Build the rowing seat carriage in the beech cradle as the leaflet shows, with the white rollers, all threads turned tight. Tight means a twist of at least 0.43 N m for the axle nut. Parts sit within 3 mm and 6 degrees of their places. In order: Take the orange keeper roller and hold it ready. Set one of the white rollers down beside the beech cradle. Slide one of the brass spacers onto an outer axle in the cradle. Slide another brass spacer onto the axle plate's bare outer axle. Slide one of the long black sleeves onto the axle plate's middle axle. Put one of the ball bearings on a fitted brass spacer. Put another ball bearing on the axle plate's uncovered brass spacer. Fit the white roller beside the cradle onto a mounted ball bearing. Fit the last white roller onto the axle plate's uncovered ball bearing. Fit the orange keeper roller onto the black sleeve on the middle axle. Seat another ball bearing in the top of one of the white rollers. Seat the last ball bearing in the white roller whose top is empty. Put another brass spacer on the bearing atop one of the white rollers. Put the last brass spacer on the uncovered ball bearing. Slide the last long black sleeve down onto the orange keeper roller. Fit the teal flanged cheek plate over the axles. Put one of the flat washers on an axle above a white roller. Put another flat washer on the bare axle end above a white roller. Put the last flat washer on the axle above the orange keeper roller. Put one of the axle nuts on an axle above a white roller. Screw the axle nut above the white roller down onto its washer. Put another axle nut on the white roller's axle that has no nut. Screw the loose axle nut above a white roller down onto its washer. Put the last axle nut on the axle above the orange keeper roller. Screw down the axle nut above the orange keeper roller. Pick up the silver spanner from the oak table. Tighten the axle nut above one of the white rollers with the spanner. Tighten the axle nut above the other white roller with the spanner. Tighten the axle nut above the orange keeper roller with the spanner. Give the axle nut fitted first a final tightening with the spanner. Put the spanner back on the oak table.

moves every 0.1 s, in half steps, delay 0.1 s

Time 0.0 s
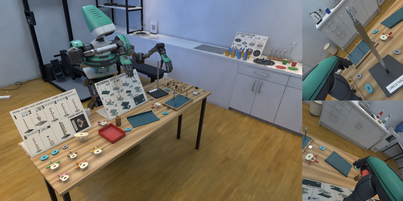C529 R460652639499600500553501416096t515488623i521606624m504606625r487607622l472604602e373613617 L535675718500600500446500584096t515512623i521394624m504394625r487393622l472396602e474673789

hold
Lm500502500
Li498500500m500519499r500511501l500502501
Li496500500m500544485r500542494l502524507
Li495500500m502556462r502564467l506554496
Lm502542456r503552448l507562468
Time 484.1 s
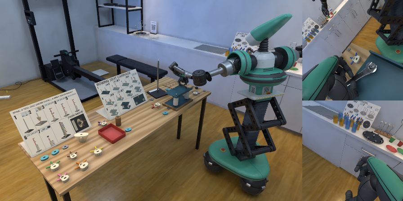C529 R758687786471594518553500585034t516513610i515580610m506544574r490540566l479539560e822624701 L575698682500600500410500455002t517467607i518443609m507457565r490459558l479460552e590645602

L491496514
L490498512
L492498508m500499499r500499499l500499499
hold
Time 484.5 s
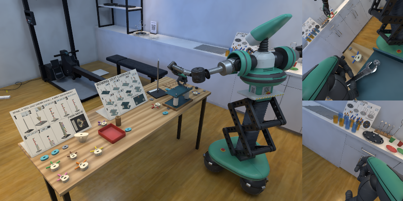C529 R758687786471594518553500585034t516513610i515580610m506544574r490540566l479539560e822624701 L572698685501600500410501455002t517467607i518443609m506455563r490459557l478459552e588640606

L500498500
hold
hold
L500496502506500504500
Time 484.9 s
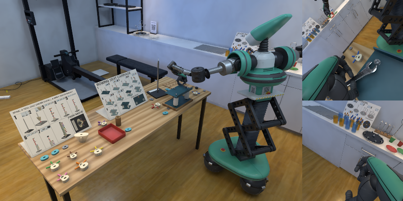C529 R758687786471594518553500585034t516513610i515580610m506544574r490540566l479539560e822624701 L572698685501600500410501455003t517467607i518443609m506455562r490458556l478458551e588640606

L498492502510500508500
L498498500
L498504500e500492496
L498506502e496490504
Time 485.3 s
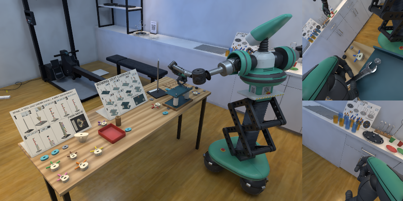C529 R758687785471594518553500585034t516513610i515580610m506544574r490540566l479539560e822624701 L572698685497600504411500455003t517467607i518443609m506455562r490458556l478458551e589642604

Le498496502
hold
hold
L502494498502502502500
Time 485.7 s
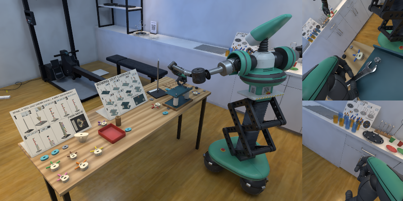C529 R758687786471594518553500585034t516513610i515580610m506544574r490540566l479539560e822625701 L572698686497600504410500455003t517467607i518443609m506455562r490458556l478458551e588641604

L504490496504502502500
L506490494
L508496492
L508498492
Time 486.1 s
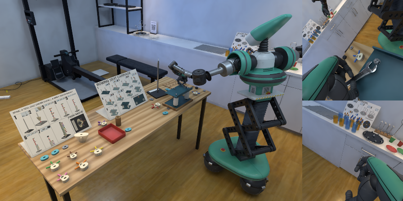C529 R758687786471594518553500585034t516513610i515580610m506544574r490540566l479539560e822625701 L573697685497600506410500456003t517467607i518443609m506455562r490458556l478458551e590644602

L506498492
L506498492
L506500492
hold
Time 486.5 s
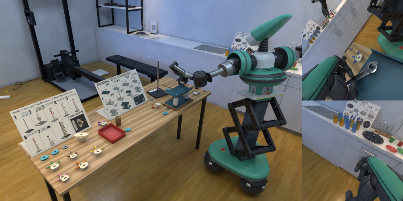C529 R758687786471594518553500585034t516513610i515580610m506544574r490540566l479539560e822625701 L574697683497600506410500456003t517467607i518443609m506455562r490458556l478458551e591647600

L500498498
hold
hold
L502500496
L504500494
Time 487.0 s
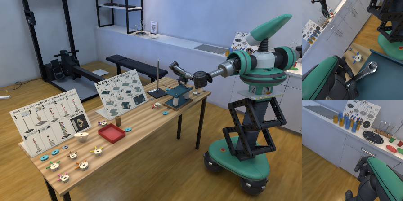C529 R758687786471594518553500585034t516513610i515580610m506544574r490540566l479539560e822625701 L574697683497600506410500456003t517467607i518443609m506455562r490458556l478458551e591647600

L506502492
L506502494t500495497i501505497r500499499
Lt500498499i500502499r500499500
L502500498t500501500i500499500r500501500
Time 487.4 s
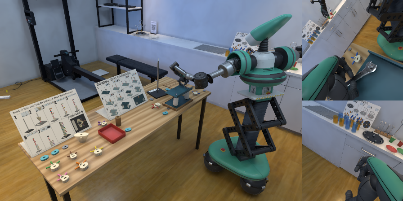C529 R758687786471594518553500585034t516513610i515580610m506544574r490540566l479539560e822625701 L575697681497600506410500456003t518467607i518442609m506455562r490457556l478458551e592648599

Lt500502500r500501500
Lt500503500i500497500
Lt500506501i499493499m500501504r500500503l500501503
Lt500503500m500502507r500501504
